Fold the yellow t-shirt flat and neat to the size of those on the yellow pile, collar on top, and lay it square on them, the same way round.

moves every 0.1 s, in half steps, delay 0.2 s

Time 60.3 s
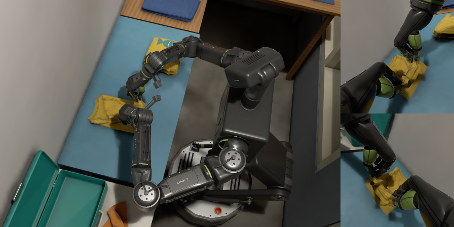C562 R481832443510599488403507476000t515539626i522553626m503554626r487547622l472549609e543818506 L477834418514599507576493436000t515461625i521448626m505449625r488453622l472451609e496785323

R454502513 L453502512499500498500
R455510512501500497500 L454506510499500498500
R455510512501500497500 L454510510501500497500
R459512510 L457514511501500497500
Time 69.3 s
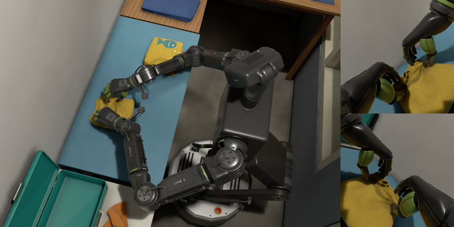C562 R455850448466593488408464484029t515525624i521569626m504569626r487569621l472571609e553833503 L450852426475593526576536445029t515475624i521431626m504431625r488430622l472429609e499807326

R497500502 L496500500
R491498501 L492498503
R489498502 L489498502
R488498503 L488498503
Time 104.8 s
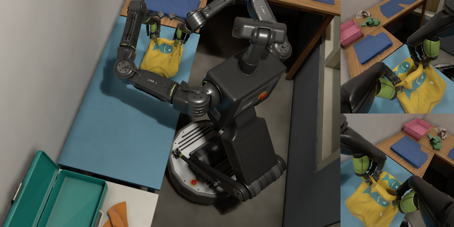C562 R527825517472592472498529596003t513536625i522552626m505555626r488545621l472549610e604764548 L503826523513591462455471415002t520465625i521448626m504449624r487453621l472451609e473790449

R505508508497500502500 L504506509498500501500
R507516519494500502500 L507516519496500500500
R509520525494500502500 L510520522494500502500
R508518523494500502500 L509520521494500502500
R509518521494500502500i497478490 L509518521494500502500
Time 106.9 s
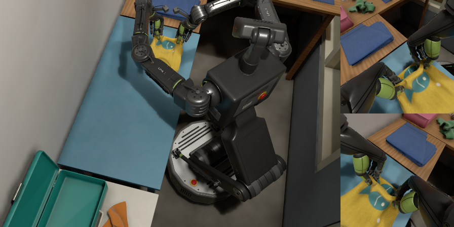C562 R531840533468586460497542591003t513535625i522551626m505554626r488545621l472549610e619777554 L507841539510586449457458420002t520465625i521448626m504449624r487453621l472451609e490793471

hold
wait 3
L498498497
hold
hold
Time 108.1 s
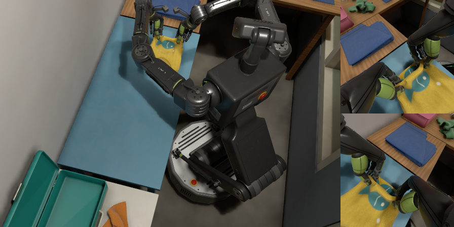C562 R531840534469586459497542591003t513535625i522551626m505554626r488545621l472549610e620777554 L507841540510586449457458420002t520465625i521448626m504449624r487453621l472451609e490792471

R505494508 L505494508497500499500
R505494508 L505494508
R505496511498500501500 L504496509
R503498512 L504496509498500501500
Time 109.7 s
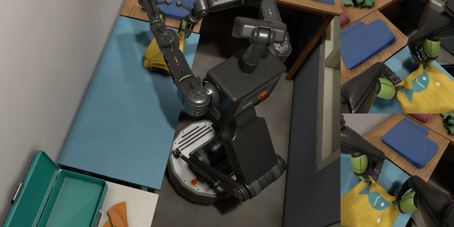C562 R534841542466582454497548588003t513535625i522551626m505554626r488545621l472549610e626780555 L509842548509582443458452423002t519465625i521448626m504449624r487453621l472451609e517786487

hold
hold
R500498496
hold
hold
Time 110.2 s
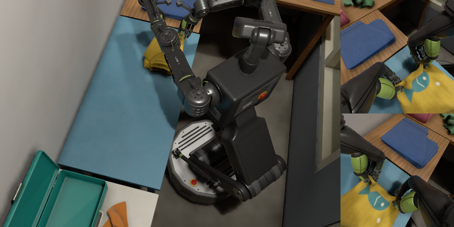C562 R534841542467582454497548588003t513535625i522551626m505554626r488545621l472549610e626780555 L509842548509582443458452423002t519465625i521448626m504449624r487453621l472451609e516786487

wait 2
R498492494 L500492493502500499500e466508488
R497486492502500499500 L500486488e435506473
R495482489503500498500 L496482483504500500500e436504470
R496480486 L496480483e454500473
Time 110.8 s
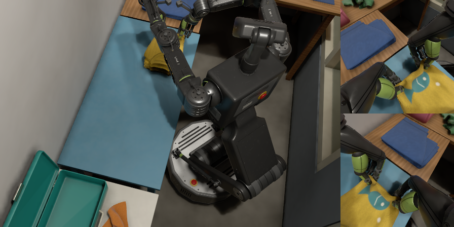C562 R534841541466582454497548588003t513535625i522551626m505554626r488545621l472549610e626780555 L509842548509582444457452423002t519465625i521448626m504449624r487453621l472451609e514787486

R496478486504500500500 L497476485503500498500e465500480
R500480486 L498480482503500498500
R497470485504500500500e491476497 L496468483506500498500
R495474482 L495472482504500500500
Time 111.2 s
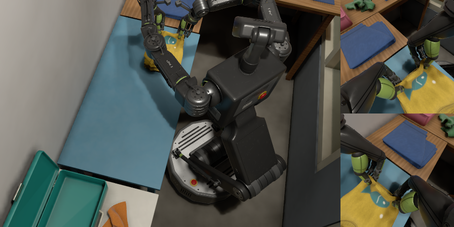C562 R533837539467584456497545589003t513535625i522551626m505554626r488545621l472549610e624777555 L508838545509583446457454422002t519465625i521448626m504449624r487453621l472451609e499788478

R494472480504500500500 L496474479503500498500
R495472482506500498500 L496474479503500498500
R494470480 L496472479506500498500
R495470477503498498500 L495470477506500498500
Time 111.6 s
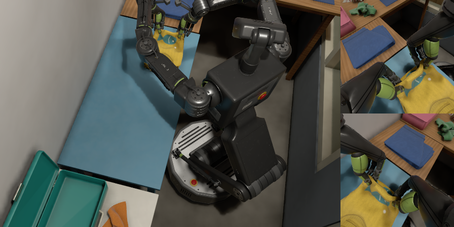C562 R532832536468585458497543590003t513535625i522551626m505554626r488545621l472549610e622773554 L508833542510585448457457421002t519465625i521448626m504449624r487453621l472451609e494787474

R495470474506500498500 L494468475506500498500
R494470473506500498500 L495468474
R492468472506500498500 L494468473506500498500
R493468471506500498500 L493468471506500498500
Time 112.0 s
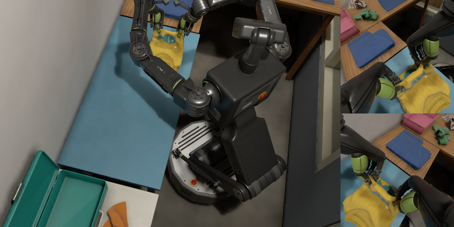C562 R531826531469587462498539592003t513535625i522551626m505554626r488545621l472549610e618768553 L506826537511587453456461419002t519465625i521448626m504449624r487453621l472451609e486785467

R492466469506500498500 L492468469506500498500
R494466468506500498500 L494466468506500498500
R493466467506500498500 L493466467506500498500e473490465
R492468465506500498500 L493468464506500498500e476490466
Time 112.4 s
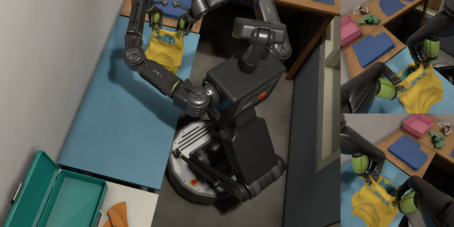C562 R529820526470589466498535594003t513535625i522551626m505554626r488545621l472549610e614764551 L505821532511589456456465417002t519465625i521448626m504449624r487453621l472451609e481785461

R492468465506500498500 L492468462506500498500e477492465
R492470462508498497500 L492472462505500497500e479498464
R492472462506498498500 L492472462507500496500e479496464
R492474462506500498500 L492474462506500498500
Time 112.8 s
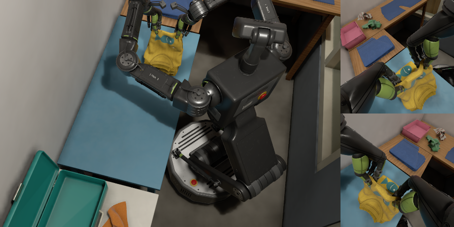C562 R527812518471591471499530595003t513535625i522551626m505554626r488545621l472549610e607757546 L503813524512591461456470415002t520465625i521448626m504449624r487453621l472451609e474783451

R491474460506500498500 L491474460506500498500
R492478458508500497500 L493476459506500498500
R493478457508500497500 L492478458506500498500
R493478457507500500500 L492478458508500497500
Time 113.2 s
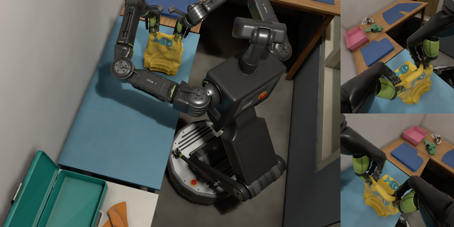C562 R525807510473593476499525597003t513535625i522551626m505554626r488545621l472549610e600752541 L501808516514593466455476414002t520465625i521447626m504449624r487453621l472451609e470782442

R492478458507500500500 L492480458508500497500
R491482456506500498500 L492482458506500498500
R492484458 L492486458504500500500
R493488459504500500500 L493488459
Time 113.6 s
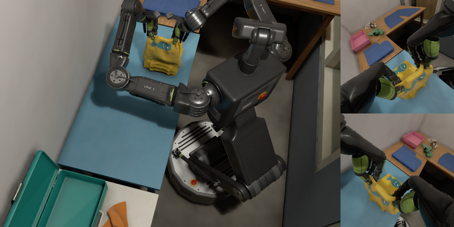C562 R523804502473594481499520598003t513535625i522551626m505554626r488545621l472549610e594748536 L499804508516595471455481413002t520465625i521447626m504449624r487453621l472451609e467783434

R494492461 L494492461502502499500
R495496458e473488470 L494496461
R493500457e475488469 L493500459500500500500
R492504458e476486466 L492504458
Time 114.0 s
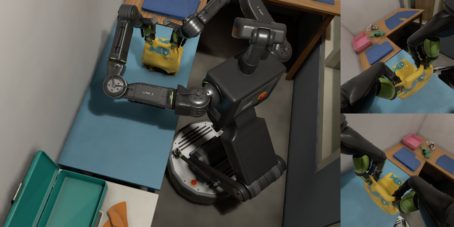C562 R521801494474595484499516599003t513535625i522551626m505554626r488545621l472549610e588745530 L497802499516595474455484412002t520465625i521447626m504449624r487453621l472451609e465783425

R493508459e477490467 L493508459
R495510463 L495510463
R495512470 L495512470
R498512478 L498512478
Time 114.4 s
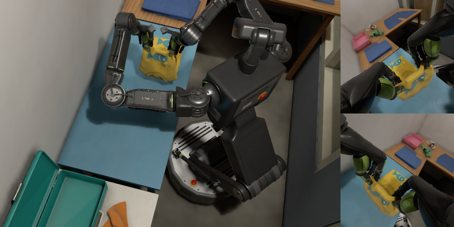C562 R519803484474595484499516599003t513535625i522551626m505554626r488545621l472549610e583743523 L495803490516595474455484412002t520465625i521447626m504449624r487453621l472451609e464784416

R500512486 L499512487
R502514492 L500514493
R502518496 L502518496
R502520496 L502520496
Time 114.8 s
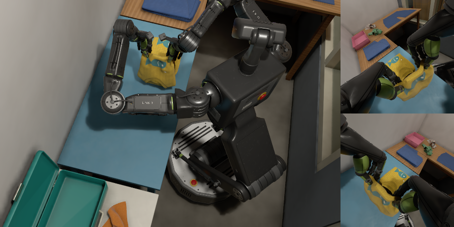C562 R518806479474595484499516599003t513535625i522551626m505554626r488545621l472549610e579744519 L493807485516595474455484412002t520465625i521447626m504449624r487453621l472451609e464786410

R502520496 L502520496
R502520496 L503520498
R502520499 L502520499
R503518501 L502516499
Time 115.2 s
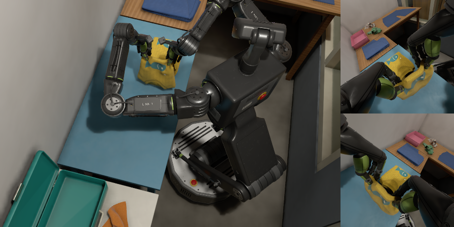C562 R518810479474595484499516599003t513535625i522551626m505554626r488545621l472549610e577746519 L493811484516595474455484412002t520465625i521447626m504449624r487453621l472451609e464788408

R503510501 L503508501
hold
hold
hold
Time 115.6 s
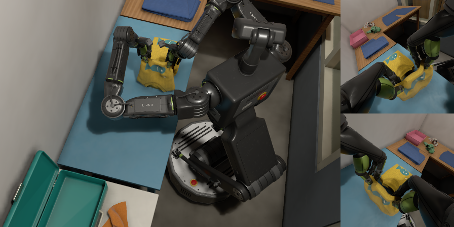C562 R518814478474595484499517599003t513535625i522551626m505554626r488545621l472549610e576748519 L493815484516595474454484412002t520465625i521447626m504449624r487453621l472451609e464789407

hold
hold
R506498501 L504498500
L506498501
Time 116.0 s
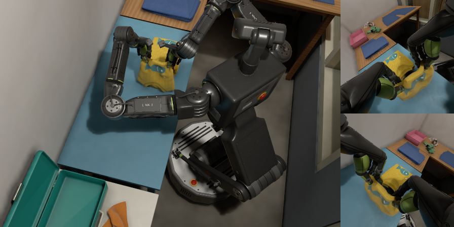C562 R518814478474595484499517599003t513535625i522551626m505554626r488545621l472549610e576748519 L493815484516595474455484412002t520465625i521447626m504449624r487453621l472451609e464789407

hold
hold
hold
hold
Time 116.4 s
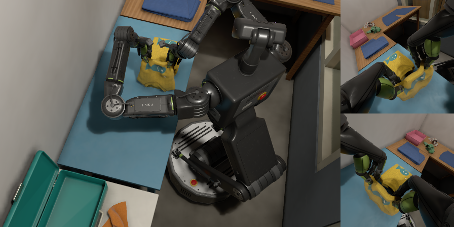C562 R518814479474595484499517599003t513535625i522551626m505554626r488545621l472549610e576748520 L493815485516595474454484412002t520465625i521447626m504449624r487453621l472451609e464789407

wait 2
R504496507 L503496505
R506498513 L506496513498500501500
R508498516497500499500 L506498517
R509498518496500500500 L507498519498500501500
R507498519 L509498518497500502500e500492522
R507500519498500501500e509514521 L507498519
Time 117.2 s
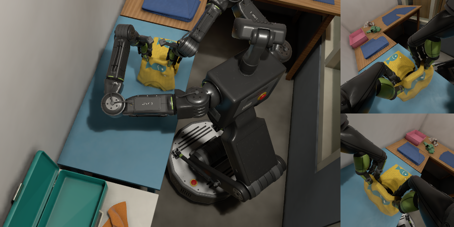C562 R519814481474595483499517598003t513535625i522551626m505554626r488545621l472549610e578748522 L494815487516595473455483413002t520465625i521447626m504449624r487453621l472451609e464789410

R509498521497500502500e512522526 L506498520498500501500
R508498523e513524527 L509500521496500500500
R509498525498500501500 L510498522
R509500525497500502500 L509498525497500502500
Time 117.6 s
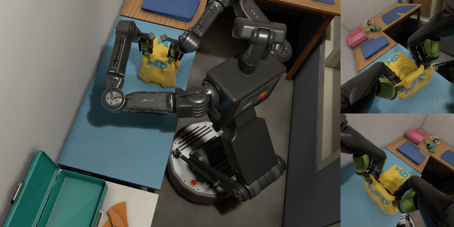C562 R520814485474594480499520598003t513535625i522551626m505554626r488545621l472549610e581750527 L495815491515595471455481413002t520465625i521447626m504449624r487453621l472451609e464788415

R509500525496500500500 L509498525497500502500
R510500527496502500500 L510498527496500500500
R510500527 L510498527
R508500528497500502500 L510500527497500502500
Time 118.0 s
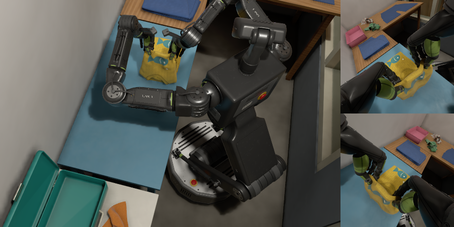C562 R521815491473594478498522597003t513535625i522551626m505554626r488545621l472549610e585753532 L496815496514594468455478414002t520465625i521447626m504449624r487453621l472451609e465788422

R508500528494500502500 L510500527497500502500
R510502530 L510502530496500500500
R511504531496500500500 L511504531494500502500
R511506531495500503500 L511504531495500503500
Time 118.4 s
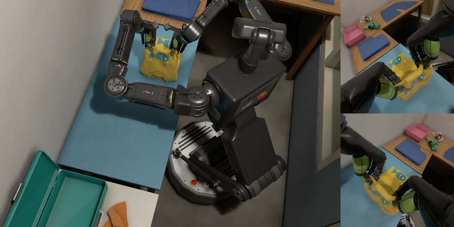C562 R522815497472593475499526597003t513535625i522551626m505554626r488545621l472549610e590755537 L498816502514593465455475414002t520465625i521447626m504449624r487453621l472451609e466788430

R512506533495500503500 L511504531495500503500
R512508533496500500500 L511506531494500502500
R511508531496500500500 L511510531496500500500
R511510531494500502500 L511510531496500500500
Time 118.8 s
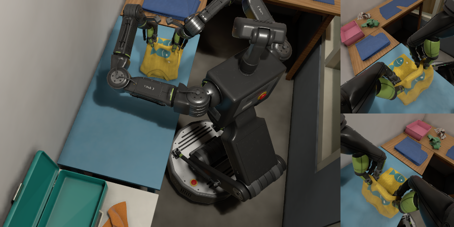C562 R524817503471591471499529596003t513535625i522551626m505554626r488545621l472549610e596758542 L499817509513591461455471416002t520465625i521447626m504449624r487453621l472451609e468787438

R511512531494500502500 L512510530495500503500
R511512531495500503500 L512510530495500503500
R511512531497500502500 L510512530497500502500
R511512528496500500500e528510513 L510514530496500500500
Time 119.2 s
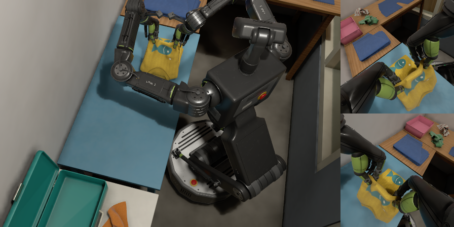C562 R525819510471590467498534594003t513535625i522551626m505554626r488545621l472549610e602761546 L501820516512590457456467417002t520465625i521447626m504449624r487453621l472451609e472787446

R510514530496502500500 L510514530496500500500
R510516530497502502500 L510514527497500502500
R510518527497500502500 L510516527497500502500
R510518527496500500500 L509518525497500502500
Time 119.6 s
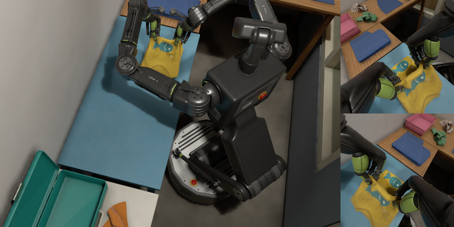C562 R527822517470588464498537593003t513535625i522551626m505554626r488545621l472549610e608764549 L503823523512588454456463418002t520465625i521447626m504449624r487453621l472451609e476788454

R509518525496500500500 L509518525496500500500
R509518525 L509518525e521496529
R509518525497500502500 L508518523498500501500
R508516523 L508516523497500502500
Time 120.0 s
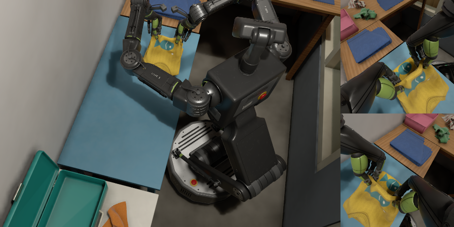C562 R529827523469587461498540592003t513535625i522551626m505554626r488545621l472549610e614769552 L504828529511586451456460420002t520465625i521447626m504449624r487453621l472451609e481788461

R508516523498500501500 L510516522
R507516522498500501500 L509516521498500501500
R509516521496500500500 L506516520498500501500
R507516519 L506516520497500502500
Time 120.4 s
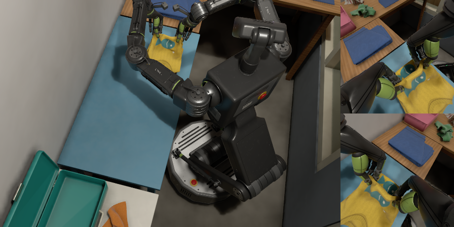C562 R530831528468586460497542591003t513535625i522551626m505554626r488545621l472549610e617772553 L506831534510586449456458420002t519465625i521447626m504449624r487453621l472451609e485788466

R507514519498500501500 L507514519
R507514519498502501500 L506514517498500501500
R506514517 L505514516
R505512516498500501500 L507512515498500501500
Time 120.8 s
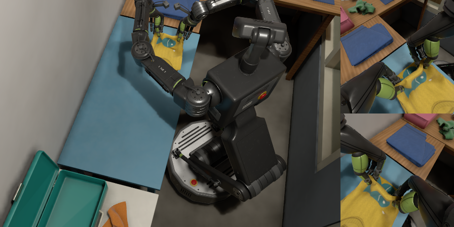C562 R531834533468585457497544590003t513535625i522551626m505554626r488545621l472549610e621775554 L507835539510585447457456421002t519465625i521447626m504449624r487453621l472451609e490789471

R505510516 L507512515498500501500
R504510514498500501500 L506510513
R503512512e506504501 L505510511498500501500
R505510511e506504501 L504510509
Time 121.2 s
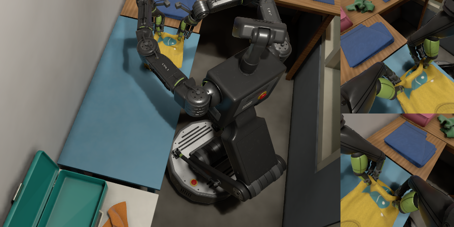C562 R533838537467584456497545589003t513535625i522551626m505554626r488545621l472549610e623777555 L508838543509584446457455422002t519465625i521447626m504449624r487453621l472451609e496789476

R504508509497500499500e503506501 L504510509
R503508508e503508501 L503508508500500500500
R503504505500500500500e503504501 L502502503
hold
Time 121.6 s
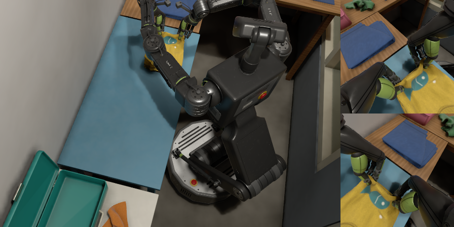C562 R533840540467583455497547588003t513535625i522551626m505554626r488545621l472549610e625778555 L509841546509583445457454422002t519465625i521447626m504449624r487453621l472451609e502789480

L500498496500500500500
hold
L502498496
hold
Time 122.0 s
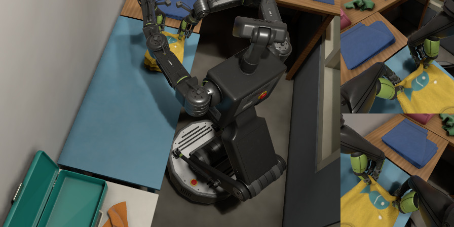C562 R534841541467583455497547588003t513535625i522551626m505554626r488545621l472549610e625779555 L509842547509583445457454423002t519465625i521447626m504449624r487453621l472451609e505788482

hold
R498498497 L500496493
R497498495 L499496491
hold
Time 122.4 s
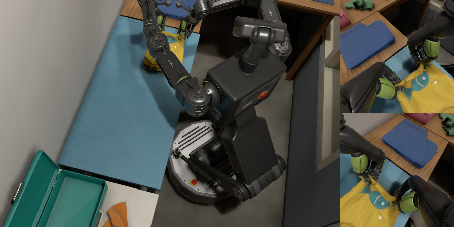C562 R534841541467583455497547588003t513535625i522551626m505554626r488545621l472549610e625779555 L509842547509583445457454423002t519465625i521447626m504449624r487453621l472451609e505788482

hold
hold
Lt500464483i498523489r500499500
Rt505525490i498489495m499496497r500505501l499506501 Lt499475490i499513495m500500499r499493501l499494501
R499498498502500499500t503503497i500509500m499509499r499516502l498517501 L500498496502500499500t496497497i500493500m500488500r499484501l498484501
